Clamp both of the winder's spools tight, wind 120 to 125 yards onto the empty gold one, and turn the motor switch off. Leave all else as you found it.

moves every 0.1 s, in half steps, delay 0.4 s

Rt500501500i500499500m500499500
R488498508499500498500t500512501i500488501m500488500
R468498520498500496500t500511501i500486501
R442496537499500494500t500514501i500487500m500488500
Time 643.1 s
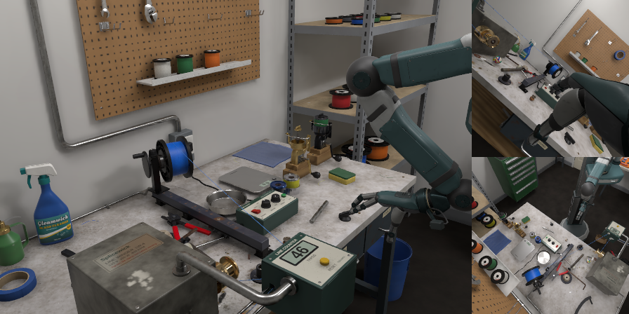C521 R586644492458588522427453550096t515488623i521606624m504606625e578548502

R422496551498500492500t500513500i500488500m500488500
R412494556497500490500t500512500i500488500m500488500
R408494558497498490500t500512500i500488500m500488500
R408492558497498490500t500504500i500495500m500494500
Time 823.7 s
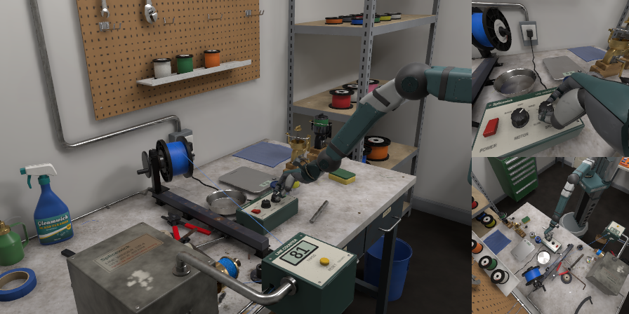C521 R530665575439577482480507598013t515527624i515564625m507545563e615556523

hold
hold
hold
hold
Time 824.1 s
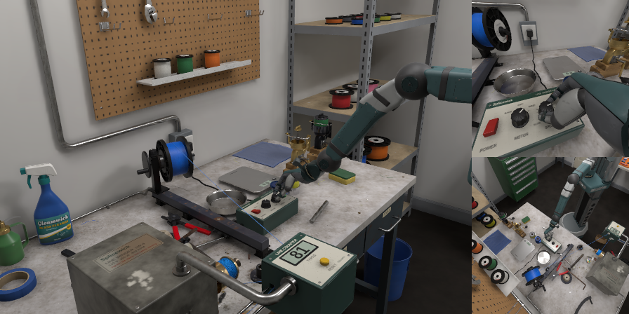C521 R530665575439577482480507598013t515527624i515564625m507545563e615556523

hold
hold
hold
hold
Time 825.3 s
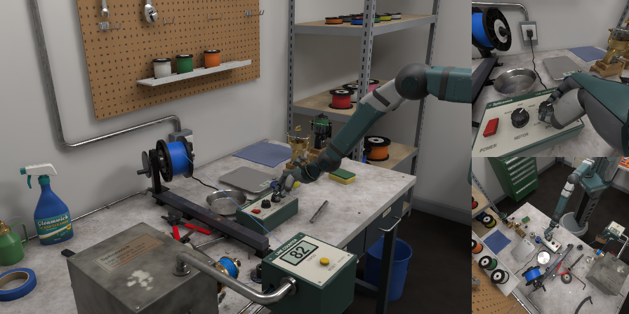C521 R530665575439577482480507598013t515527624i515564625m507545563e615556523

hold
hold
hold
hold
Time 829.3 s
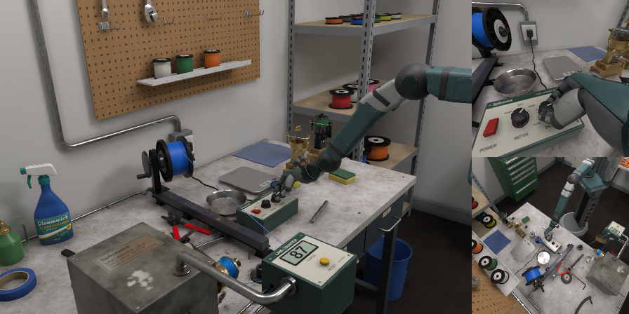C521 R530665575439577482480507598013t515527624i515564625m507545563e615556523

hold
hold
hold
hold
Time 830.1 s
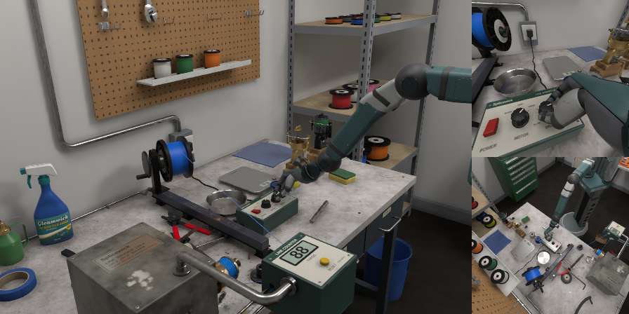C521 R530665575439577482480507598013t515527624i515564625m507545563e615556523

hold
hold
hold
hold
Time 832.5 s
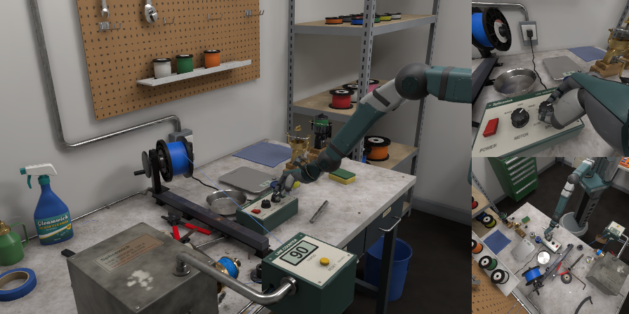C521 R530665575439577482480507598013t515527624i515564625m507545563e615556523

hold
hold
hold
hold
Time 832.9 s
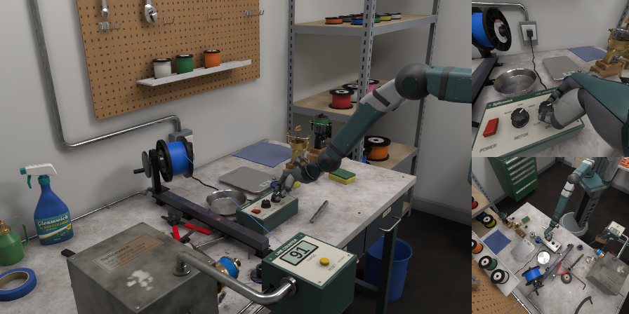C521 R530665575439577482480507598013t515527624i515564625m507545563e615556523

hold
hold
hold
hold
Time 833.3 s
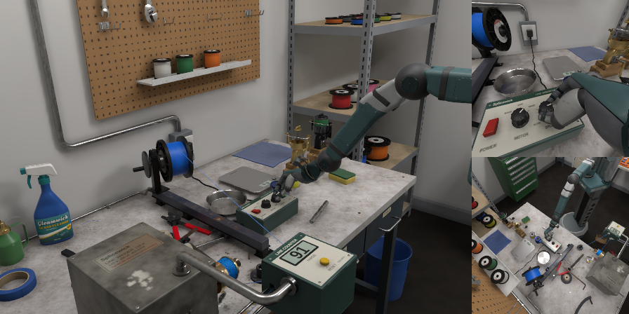C521 R530665575439577482480507598013t515527624i515564625m507545563e615556523

hold
hold
hold
hold
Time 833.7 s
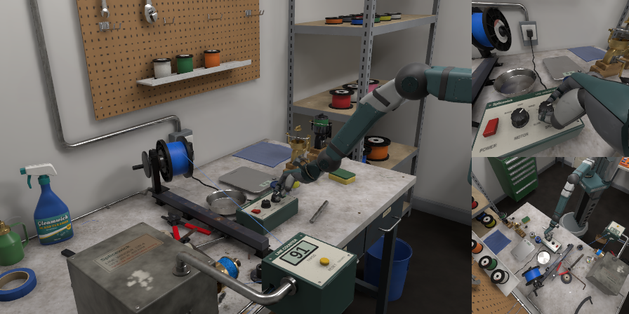C521 R530665575439577482480507598013t515527624i515564625m507545563e615556523

hold
hold
hold
hold
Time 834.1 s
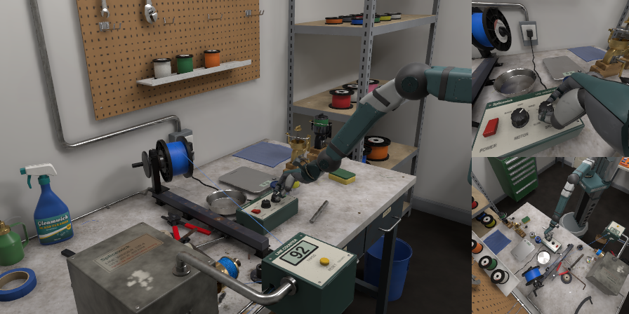C521 R530665575439577482480507598013t515527624i515564625m507545563e615556523

hold
hold
hold
hold
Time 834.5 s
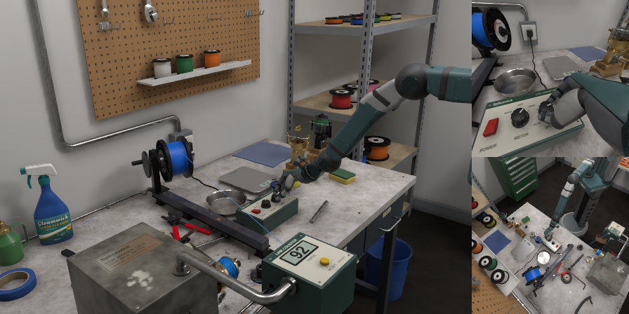C521 R530665575439577482480507598013t515527624i515564625m507545563e615556523

hold
hold
hold
hold
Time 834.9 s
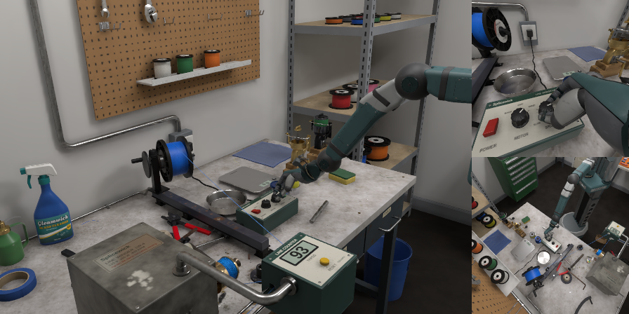C521 R530665575439577482480507598013t515527624i515564625m507545563e615556523

hold
hold
hold
Rt507537484
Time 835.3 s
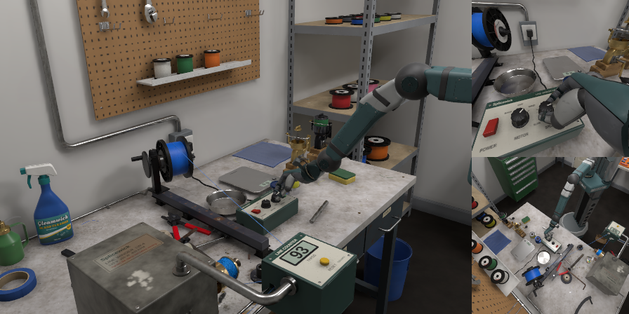C521 R530665575439577482480507598013t515527624i515564625m507545563e615556523

hold
hold
hold
hold
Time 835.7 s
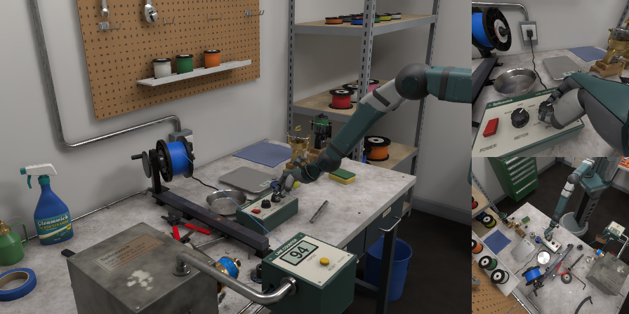C521 R530665575439577482480507598013t515527624i515564625m507545563e615556523

hold
hold
hold
hold
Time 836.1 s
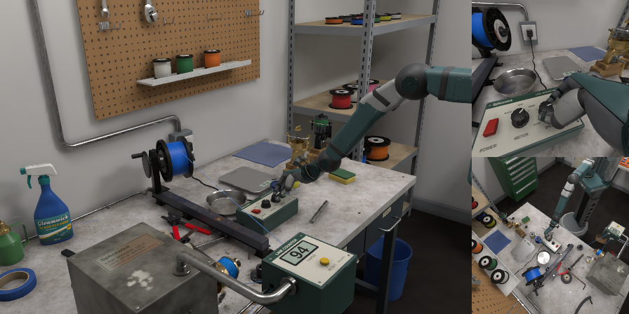C521 R530664575439577482480507598013t515527624i515564625m507545563e615556523

hold
hold
hold
hold
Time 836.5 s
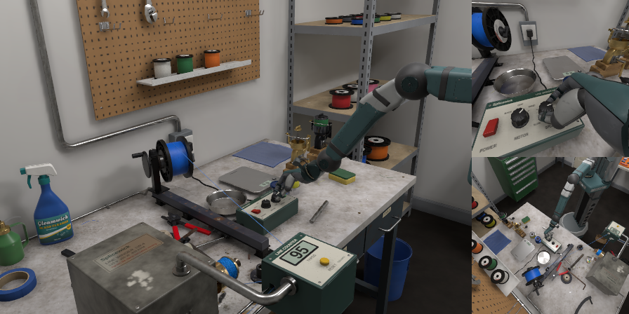C521 R530664575439577482480507598013t515527624i515564625m507545563e615556523

hold
hold
hold
hold
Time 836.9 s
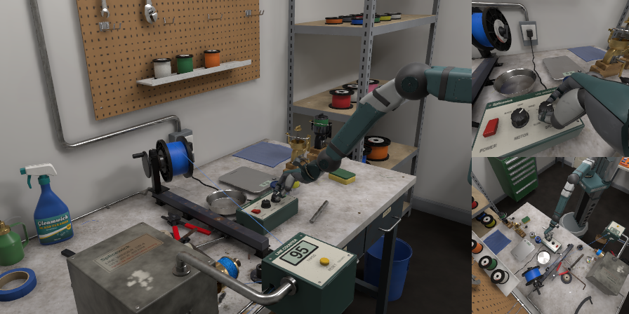C521 R530664575439577482480507598013t515527624i515564625m507545563e615556523

hold
hold
hold
hold
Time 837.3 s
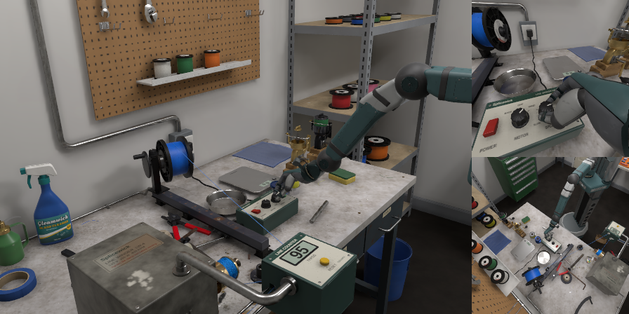C521 R530664575439577482480507598013t515527624i515564625m507545563e615556523

hold
hold
hold
hold
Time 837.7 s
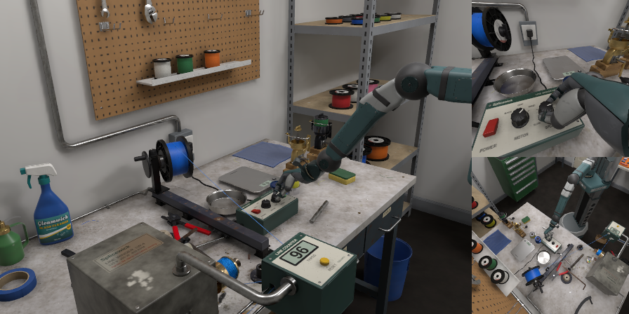C521 R530664575439577482480507598013t515527624i515564625m507545563e615556523

hold
hold
hold
hold
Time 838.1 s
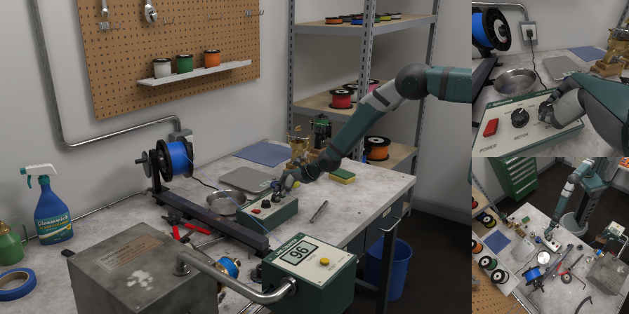C521 R530664575439577482480507598013t515527624i515564625m507545563e615556523

hold
hold
hold
hold
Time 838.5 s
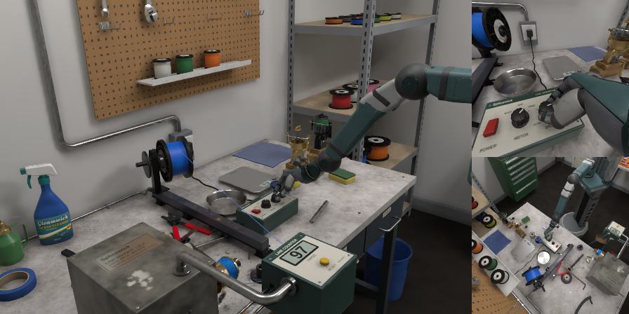C521 R530664575439577482480507598013t515527624i515564625m507545563e615556523

hold
hold
hold
hold
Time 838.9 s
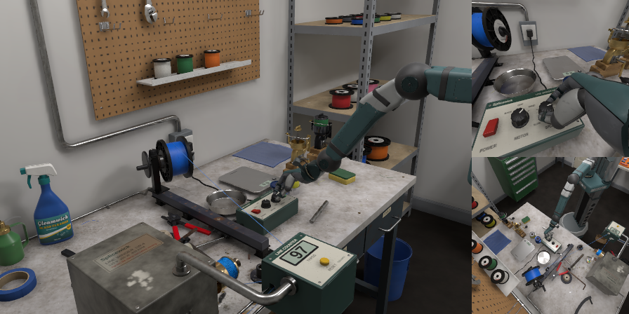C521 R530664575439577482480507598013t515527624i515564625m507545563e615556523

hold
hold
hold
hold
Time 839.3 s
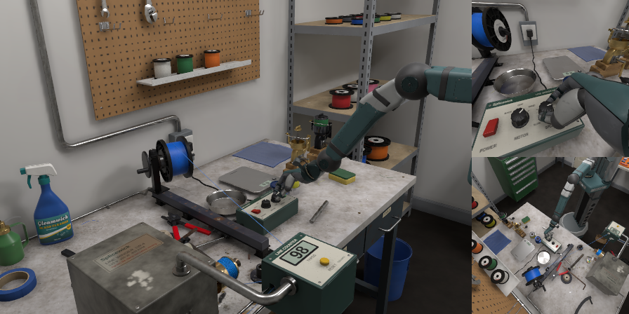C521 R530664575439577482480507598013t515527624i515564625m507545563e615556523

hold
hold
hold
hold
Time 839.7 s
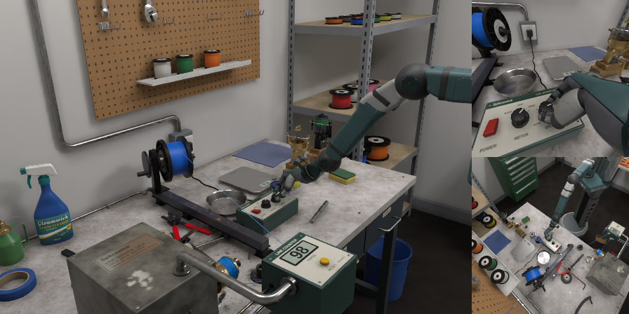C521 R530664575439577482480507598013t515527624i515564625m507545563e615556523

hold
hold
hold
hold
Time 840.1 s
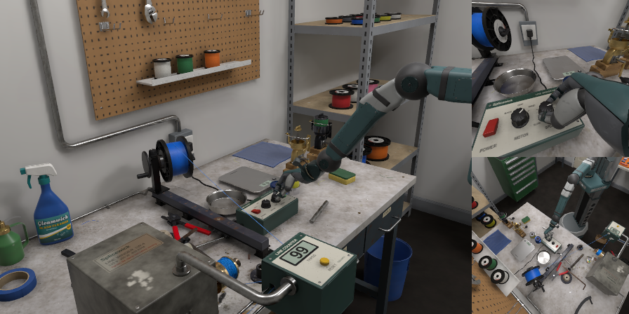C521 R530664575439577482480507598013t515527624i515564625m507545563e615556523

hold
hold
hold
hold
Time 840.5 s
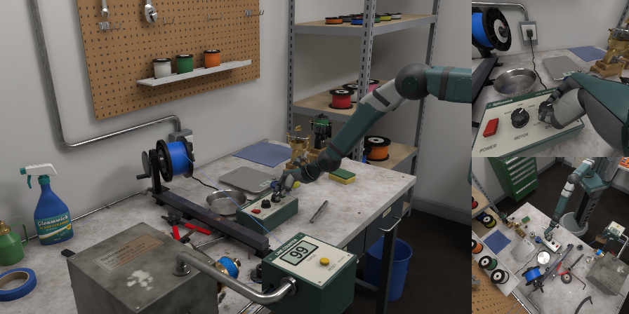C521 R530664575439577482480507598013t515527624i515564625m507545563e615556523

hold
hold
hold
hold
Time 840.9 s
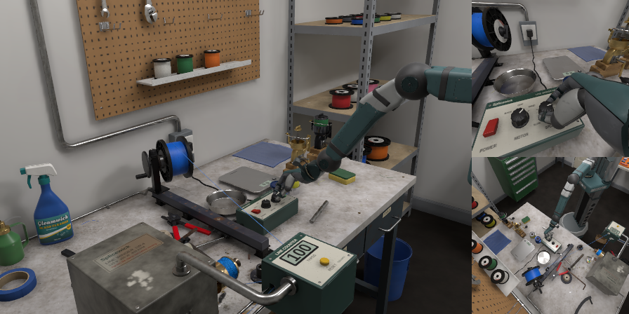C521 R530664575439577482480507598013t515527624i515564625m507545563e615556523

hold
hold
hold
hold
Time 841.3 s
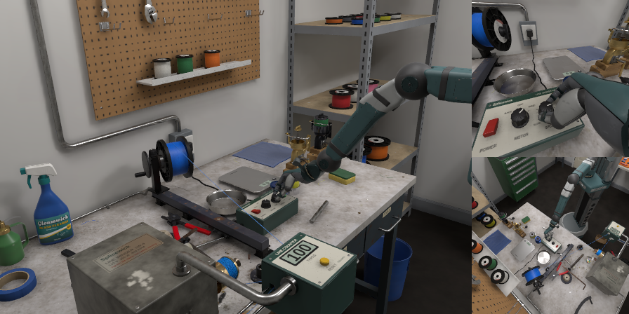C521 R530664575439577482480507598013t515527624i515564625m507545563e615556523

hold
hold
hold
hold
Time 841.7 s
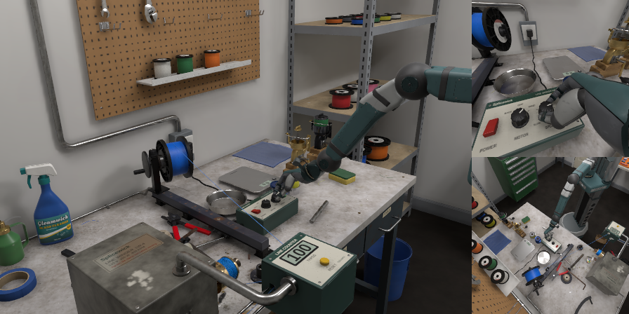C521 R530664575439577482480507598013t515527624i515564625m507545563e615556523

hold
hold
hold
hold
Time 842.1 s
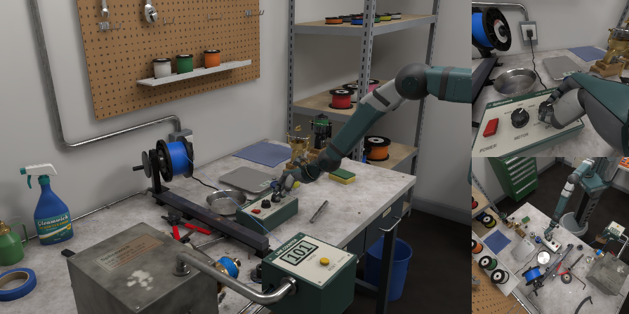C521 R530664575439577482480507598013t515527624i515564625m507545563e615556523

hold
hold
hold
hold
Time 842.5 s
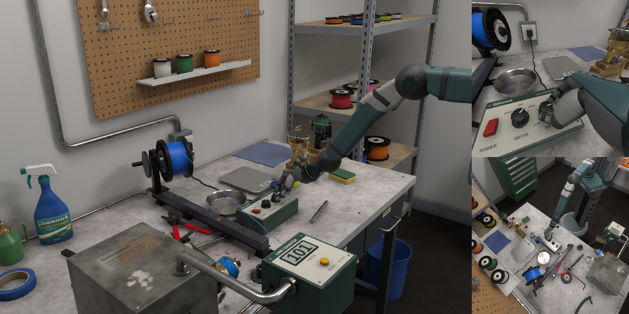C521 R530664575439577482480507598013t515527624i515564625m507545563e615556523

hold
hold
hold
hold
